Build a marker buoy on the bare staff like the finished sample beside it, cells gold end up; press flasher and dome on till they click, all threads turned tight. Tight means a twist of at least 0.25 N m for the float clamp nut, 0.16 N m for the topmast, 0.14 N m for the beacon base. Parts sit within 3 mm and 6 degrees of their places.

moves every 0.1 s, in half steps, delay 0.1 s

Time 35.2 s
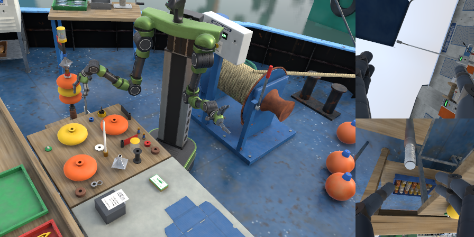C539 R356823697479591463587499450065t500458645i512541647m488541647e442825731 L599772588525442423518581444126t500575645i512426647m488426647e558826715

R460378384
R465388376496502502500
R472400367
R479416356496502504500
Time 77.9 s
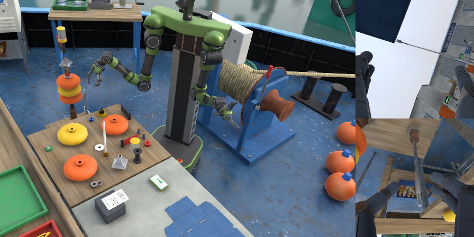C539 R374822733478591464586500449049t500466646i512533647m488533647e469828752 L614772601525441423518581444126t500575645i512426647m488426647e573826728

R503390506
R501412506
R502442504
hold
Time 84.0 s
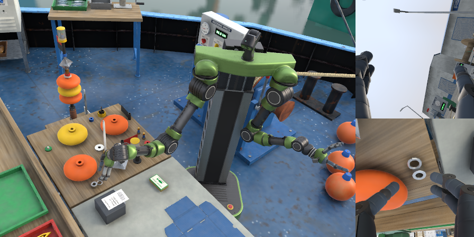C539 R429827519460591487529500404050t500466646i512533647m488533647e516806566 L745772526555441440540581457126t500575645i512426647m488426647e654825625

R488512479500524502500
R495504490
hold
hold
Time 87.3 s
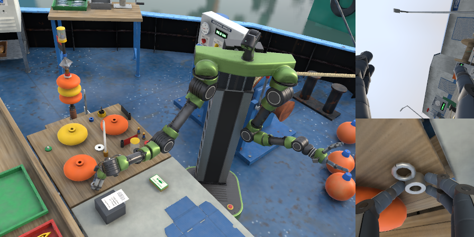C539 R422841514459591493516500401029t500477646i512523647m488523647e510798560 L745772526555441440540581457126t500575645i512426647m488426647e654825625

Rt500500499i500494500m500500499
Rt500512496i500491497m500491497
Rt500523489i500483493m500482493
Rt500528487i500480491m500479492
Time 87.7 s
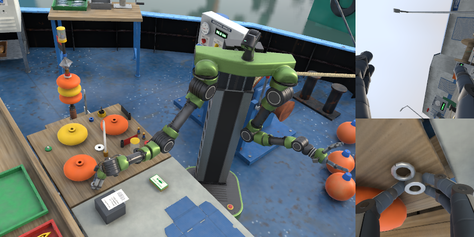C539 R422841514459591493516500401025t500478645i512520647m488521646e510798560 L745772526555441440540581457126t500575645i512426647m488426647e654825625

Rt500522491i500484494m500483494
Rt500520492
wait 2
R502482500
R502466500500496500500
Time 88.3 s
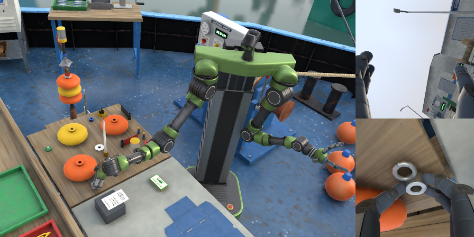C539 R422841514459591493516500401023t500480644i512520646m488521646e510798560 L745772526555441440540581457126t500575645i512426647m488426647e654826625

R506442503500486502500
R514426505500474502500
R533412511500462500500t500521491i500482493m500481493
R555406515500450500500t500524490i500480492m500479493
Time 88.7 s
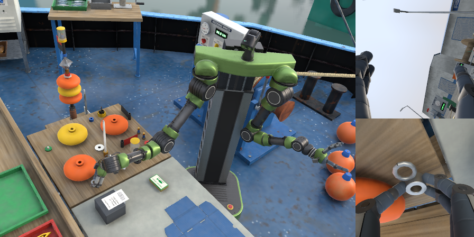C539 R422835514459591491522500402023t500480644i512520646m488521646e510799561 L745772526555441440540581457126t500575645i512426647m488426647e654826625

R586410522500440500500t500527488i500478491m500477491
R616418524500432500500t500528487i500477490m500475490
R640430524500428502500
R655440518500424502500t500527487
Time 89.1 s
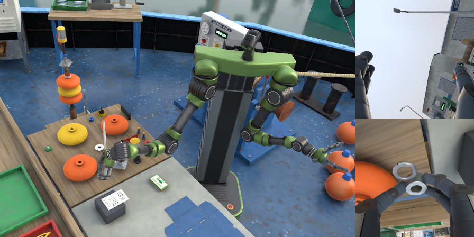C539 R433822516464591479549500413023t500481644i512520646m488521646e518808567 L745772526555441440540581457126t500575645i512426647m488426647e654826625

R664452510500424500500
R669462499500422500500
R671472491500424500500
R672480485500424500500
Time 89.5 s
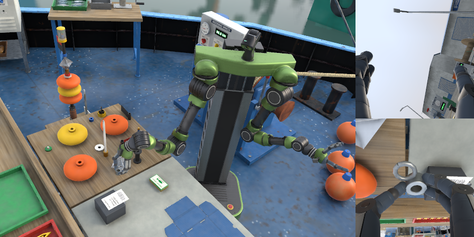C539 R460813518476591465582500442023t500481644i512520646m488521646e533819577 L745772526555442440540581457126t500575645i512426647m488426647e654825625

R672486481500428500500
R672488479500432498500
R669492479500438498500
R664494480500444498500
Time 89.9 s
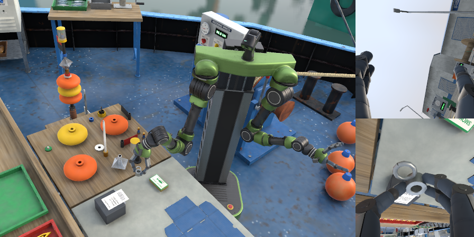C539 R483811515488591460596501472023t500481644i512520646m488521646e541823582 L745772526555442440540581457126t500575645i512426647m488426647e654826625

R650498481498450498500
R634500484498458498500
R612500486498466498500
R587500488500474498500
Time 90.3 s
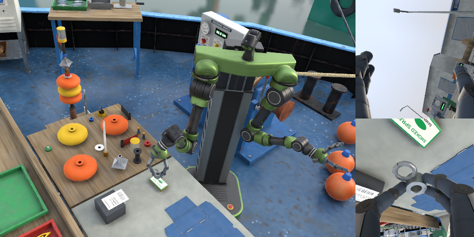C539 R509811512500591458600501502023t500481644i512520646m488521646e551826588 L745772526555442440540581457126t500575645i512426647m488426647e654826625

R557500493500482498500
R532498497
hold
hold
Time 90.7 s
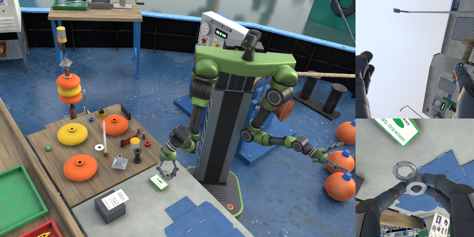C539 R518811511505591458599500511023t500481644i512520646m488521646e552826589 L745772526555442440540581457126t500575645i512426647m488426647e654826625

Ri500476489
hold
hold
B498497498
B496492495
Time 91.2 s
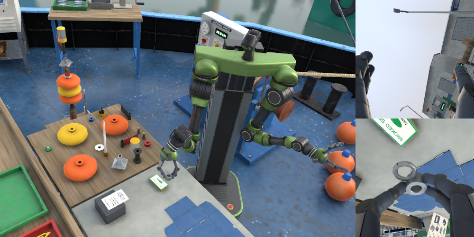C539 R519811511505591458599500512023t500481644i512519646m488521646e552826589 L745772526555442440540581457126t500575645i512426647m488426647e654826625

B493487490
B489481486
B485476482
R496500504 B483470478
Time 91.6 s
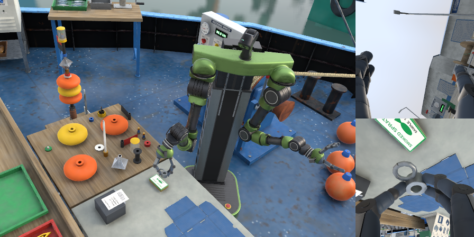C539 R509811518504591458600500509023t500481644i512519646m488521646e543826596 L736772525553442438538581456126t500575645i512426647m488426647e646825628

B480466474
B477461471
B474457468
B472453465
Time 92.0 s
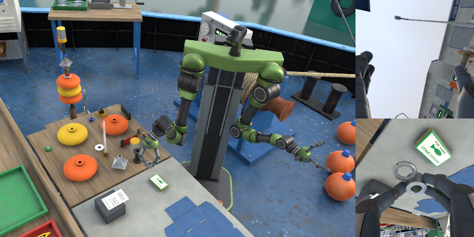C539 R490811532501591458600500502023t500481644i512519646m488521646e531826607 L716772525549442435535581453126t500575645i512426647m488426647e635825633

B470449462
B467446459
B465443456
Rt500526488 B463441455
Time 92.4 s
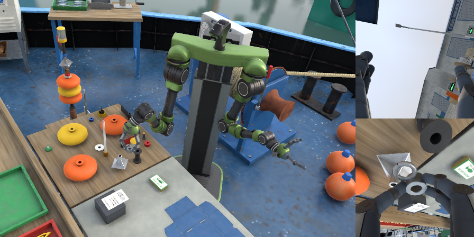C539 R459811560497591458600500491023t500481644i512519646m488521646e508826629 L684772528541442430530581450126t500575645i512426647m488426647e615825644

B463438454
B461437452
B461436451
B460435451
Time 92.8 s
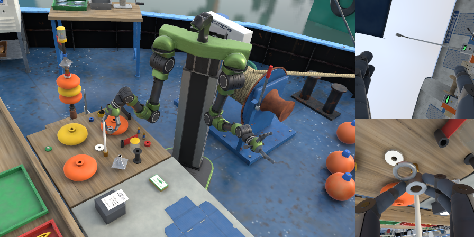C539 R422811604490591459597500476023t500480644i512519646m488521646e479826669 L639772538530442425522581446126t500575645i512426647m488426647e586825665

B460435451
B460435451
B460436451
B461437452
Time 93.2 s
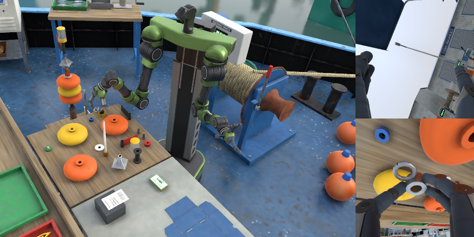C539 R397811643485591460593499464023t500480644i512519646m488521646e464826696 L605772551520441422515581443126t500575645i512426647m488426647e570825681

B462439453
B464441455
B465443457
B467446459
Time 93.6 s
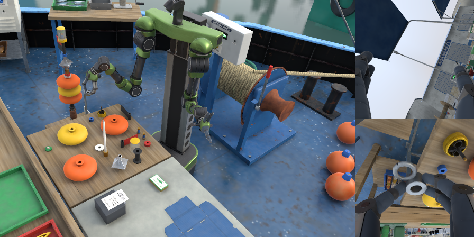C539 R374811695479591463587499450023t500480644i512519646m488521646e447826742 L565772573508441419506581442126t500575645i512426647m488426647e549825709

B470449462
B472453465
B474457468
B477462471
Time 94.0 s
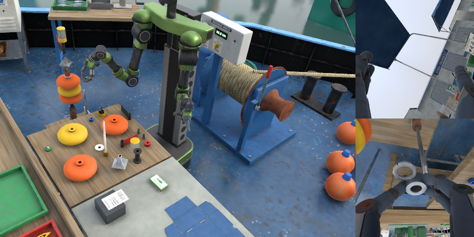C539 R364811730476591465582499442023t500480644i512519646m488521646e441826765 L541772590500441419501581441126t500575645i512426647m488426647e541826723

B480466474
B483471478
B486476482
B490481486
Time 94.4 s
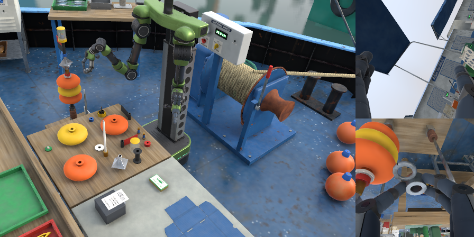C539 R358811761473591467576499435023t500480644i512519646m488521646e437826790 L523772606494441419496581442126t500575645i512426647m488426647e533826740

B493486490
B496492494
hold
hold
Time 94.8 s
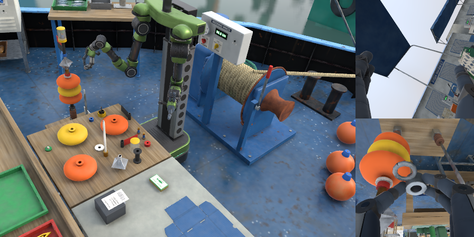C539 R356811770472591468575499433023t500480644i512519646m488521646e437826796 L517772611491441419494581442126t500575645i512426647m488426647e531826744

hold
hold
hold
R502500474500484500500
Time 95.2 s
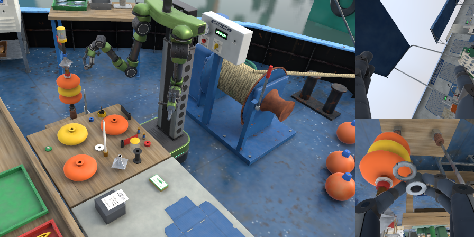C539 R356811770472591468575500434023t500480644i512519646m488521646e437826796 L517772610491442419494581442126t500575645i512426647m488426647e531826744

R505500440500468500500
R507504400500448500500
R511504374500436500500
R515504357500426500500
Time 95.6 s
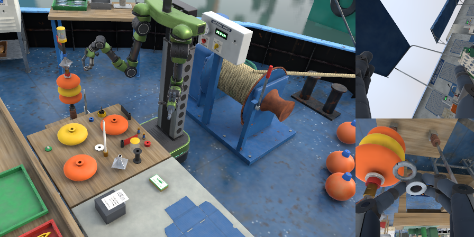C539 R357811763476591465582500443023t500480644i512519646m488521646e436826795 L517772611491442419494581442126t500575645i512426647m488426647e531826744

R519500347498422502500
R522498343498420502500
R524496345498422502500t500525489i500476488m500474489
R521498357498428500500
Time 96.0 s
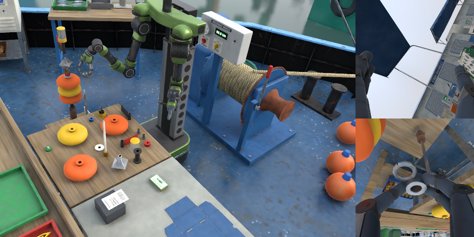C539 R360812737494591459599500485023t500480644i512519646m488521646e431823788 L517772610491442419494581442126t500575645i512426647m488426647e531826744

R519502373498438500500
R513508397498448500500
R511510419498460500500
R507508448498472500500
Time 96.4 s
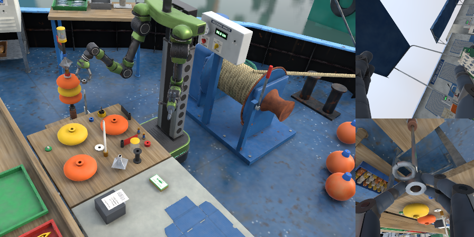C539 R363813720506591459599500514022t500480644i512518645m488521646e427821782 L517772610491442419494581442126t500575645i512426647m488426647e531825744

hold
hold
hold
hold
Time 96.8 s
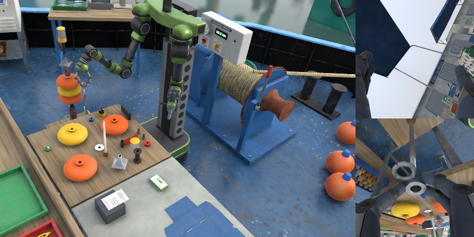C539 R363814713512591459596499526022t500480644i512518645m488521646e425820780 L517772610491442419494581442126t500575645i512426647m488426647e531825744

hold
R500506500506502501500
R500512498512502501500
R500520498516502501500
R498524498514502501500
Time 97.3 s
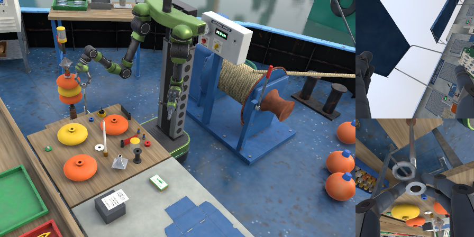C539 R363816713511592463597499526022t500480644i512518645m488521646e425820779 L517772610491442419494581442126t500575645i512426647m488426647e531825744

R500528500
R500530500
R502534502502500500500
R502538500
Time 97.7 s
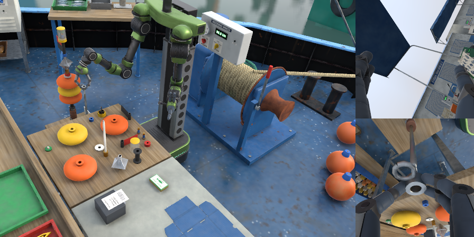C539 R363820713511594466597498525022t500480644i512518645m488521646e426820779 L517772610491442419494581442126t500575645i512426647m488426647e531825744

R502546500
R502550500
R502556502
R502564502
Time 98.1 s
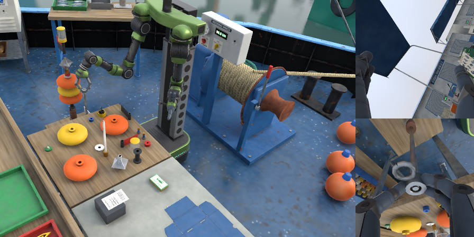C539 R363827713511594467597498525022t500480644i512518645m488521646e429822781 L517772610491442419494581442126t500575645i512426647m488426647e531825744

R502582502
R500602502
R502620502
R500632500
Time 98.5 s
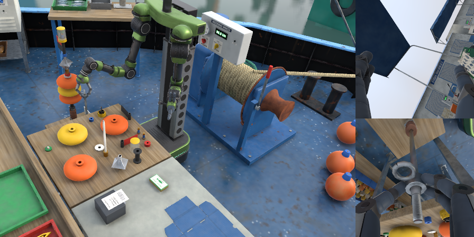C539 R363842713511594467597498525022t500480644i512518645m488521646e435824786 L517772610491442419494581442126t500575645i512426647m488426647e531825744

R502638500
R502640502
R502640502
R502642502t500526489i500477490
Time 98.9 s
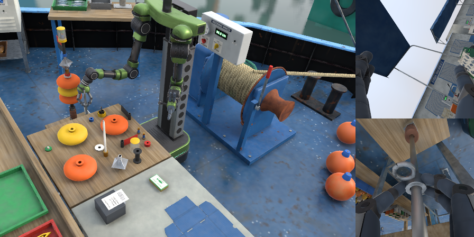C539 R363864713511594467597497525022t500480644i512518645m488521646e439826790 L517772610491442419494581442126t500575645i512426647m488426647e531825744

R502642500
R502642500
R502642500
R502638500
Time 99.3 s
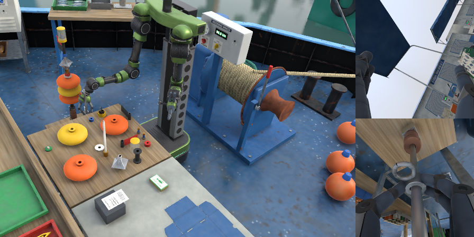C539 R363886713511594467597497525023t500480645i512518645m488520646e440826790 L517772610491442419494581442126t500575645i512426647m488426647e531825744

R502630500
R502618500
R502598500
R502578500
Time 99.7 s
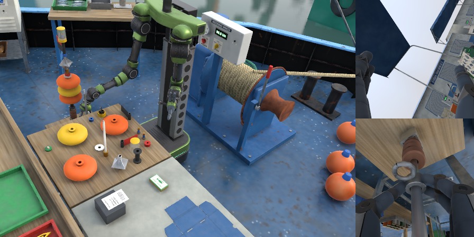C539 R363903712511594467597497525023t500480645i512518645m488520646e438825788 L517772610491442419494581442126t500575645i512426647m488426647e531826744

R502556500
R502538500
hold
hold
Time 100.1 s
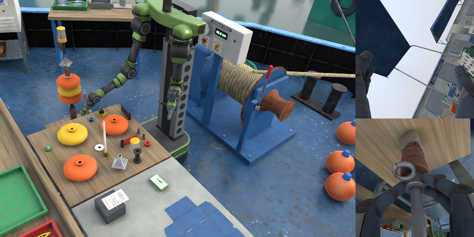C539 R363913712511594467597498525023t500479645i512518645m488520646e435824786 L517772610491442419494581442126t500575645i512426647m488426647e531825744

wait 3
Rt500514495i500488496m500487495
Rt500500499i500499500m500499500
Rt500499500i500501500m500501500
Rt500498500i500503500m500503500
Rt500497500i500504500m500504500
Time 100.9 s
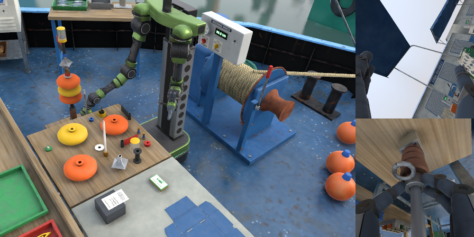C539 R363913712511594467597498525027t500477645i512520646m488522646e434824785 L517772610491442419494581442126t500575645i512426647m488426647e531825744

R500500502t500492500i500509500m500508500
Rt500490500i500512500m500510500
R500500502i500509500m500507500
Rm500504500
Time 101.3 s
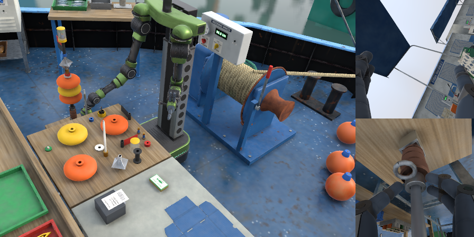C539 R363913712511594467597498525044t500469645i512529646m488530646e434824785 L517772610491442419494581442126t500575645i512426647m488426647e531825744

hold
R499494506
R499484514i500501501
R496474522
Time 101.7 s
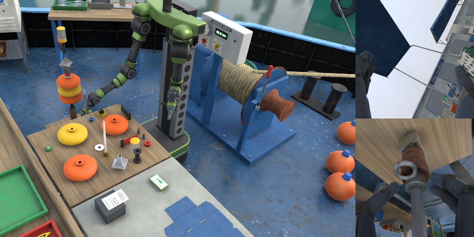C539 R363913713511594467597498525049t500466645i512532646m488532646e434824785 L517772610491442419494581442126t500575645i512426647m488426647e531825744

R496468528
R493466530
R493466532
R493464532
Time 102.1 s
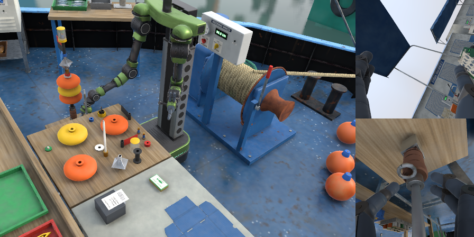C539 R362909717511594467597498525050t500466645i512533647m488533646e437825788 L517772610491442419494581442126t500575645i512426647m488426647e531825744

R493464530
R495460534i500499499
R497448538496502500500t500508499i500493499m500494499
R508430543494502499500t500503501i500496500m500497501
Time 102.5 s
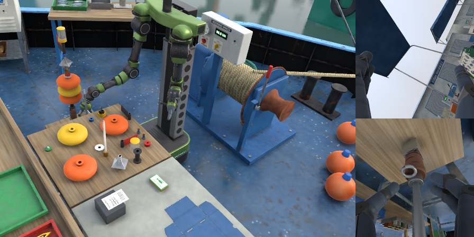C539 R361903721511594467597498525049t500466645i512533646m488532646e439826792 L517772610491442419494581442126t500575645i512426647m488426647e531825744

R525406540492504497500t500508499i500494499m500494499
R549384532492506497500t500518495i500485497m500485497
R575368517492506499500t500499500i500501500m500500501
R596362502494508499500i500504501m500504501
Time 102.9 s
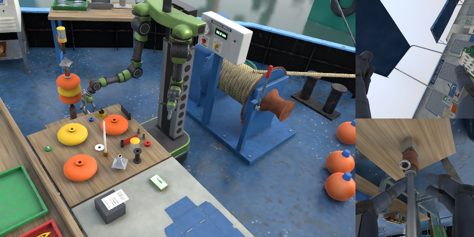C539 R365889727511592463597498523025t500480643i512522645m488522645e446828797 L517772610491441419494581442126t500575645i512426647m488426647e531825744

R612360488496508500500
R618362478498508498500
R623366469498508498500
R626370461
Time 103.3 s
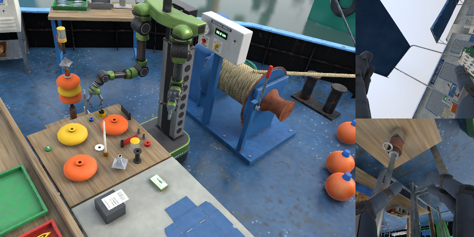C539 R381868725509592461598499519041t500470645i512528646m488529646e458829805 L518772610492441419494581442126t500575645i512426647m488426647e531826744

R626372455500506500500
R625374447500506500500
R622376438
R619378426498504498500
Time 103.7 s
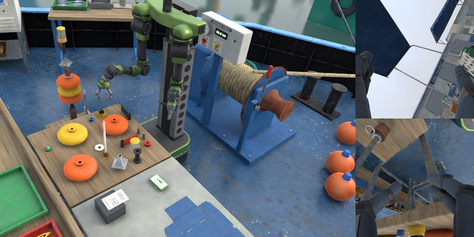C539 R400849719507592461599499515041t500470645i512529646m488529646e460828809 L517772610492442419494581442126t500575645i512426647m488426647e531826744

R614382416
R609386401496500498500
R600394386496498500500
R595400376496496500500
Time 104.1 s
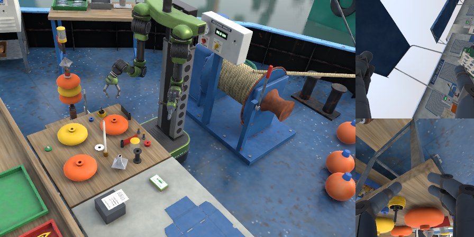C539 R416831706507591460599499514041t500470645i512529646m488529646e455828800 L517772610492442419494581442126t500575645i512426647m488426647e531826744

R594406370496494500500
R596416368498492500500
R600426370498492500500
R599440378498492500500
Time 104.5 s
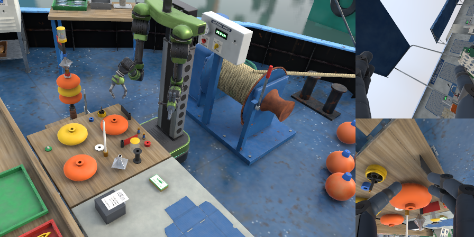C539 R431817686507591459599500517041t500470645i512529646m488529646e452825779 L517772610492442419494581442126t500575645i512426647m488426647e531826744

R596454390
R584466407
R573476424
R553484446
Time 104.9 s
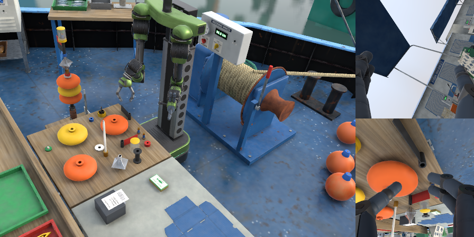C539 R445810669508591458598500520041t500470645i512529646m488529646e456818761 L518772610492442419494581442126t500575645i512426647m488426647e531826744

R533490471500502500500
hold
hold
hold
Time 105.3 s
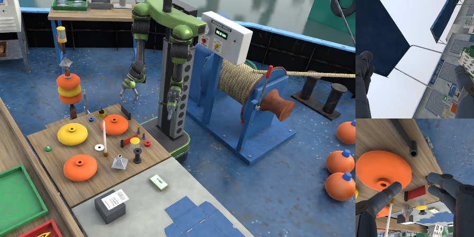C539 R451809664508591459598500519041t500470645i512529646m488529646e460815755 L518772610492442419494581442126t500575645i512426647m488426647e531825744

hold
hold
hold
R498500504
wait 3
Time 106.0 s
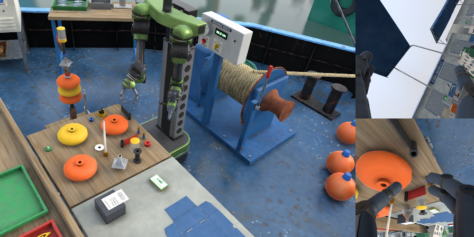C539 R450809664508591459598500519041t500470645i512529646m488529646e459815755 L518772610492442419494581442126t500575645i512426647m488426647e531826744

hold
B501502500
B504509499
B509519499
B513529498
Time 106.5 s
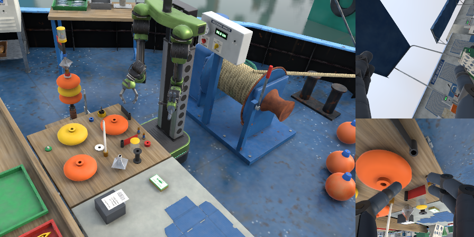C539 R450809663508590458598500519041t500470645i512529646m488529646e460815754 L518771609491441420494581442126t500575645i512426647m488426647e531826743

B518538498
B521546497
B524553497
B526558497
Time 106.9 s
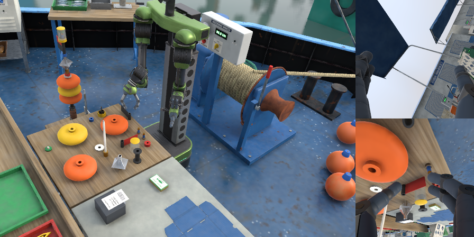C539 R455809645508591458598500518041t500470645i512529646m488529646e464815739 L522772590491442419494581442126t500575645i512426647m488426647e536826727

B528561497
B529563497
B529563496
B529562496
